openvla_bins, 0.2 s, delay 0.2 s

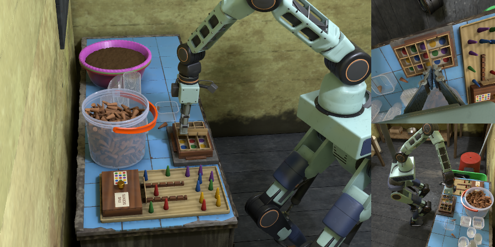R -7 15 1850, -9 84 54, 14 54 -83, 2. Base. Camera 1109, 3 -84 -54

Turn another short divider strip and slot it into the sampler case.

128 129 129 128 128 128 0 128 128 128
